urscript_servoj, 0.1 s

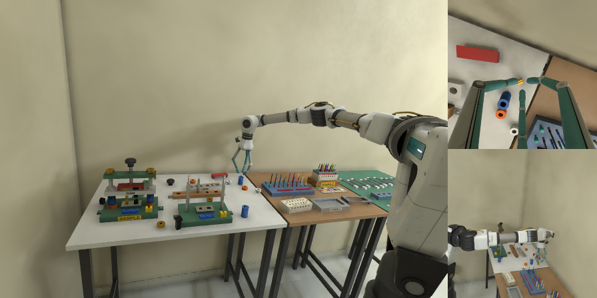R joints 98 50 -119 51 -73 71 -37, 656 -476 48, 3 -4 -100, -82 -57 -1, 24, tips 0 -18 199, 16 9 200, -16 9 200. Torso joints 358. Base. Camera 231 610 515, 44 -85 -28, -87 -48 10
servoj([1.7073, 0.8760, -2.0856, 0.8964, -1.2813, 1.2390, -0.6388])
rq_move(220)
set_thumb([0.000, -0.018, 0.199])
set_index([0.016, 0.009, 0.200])
set_middle([-0.016, 0.009, 0.200])
set_torso([0.358])
set_base([0.000, 0.000, 0.0000])

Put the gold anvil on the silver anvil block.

servoj([1.6964, 0.8785, -2.0870, 0.9023, -1.2832, 1.2191, -0.5999])
set_middle([-0.016, 0.010, 0.199])
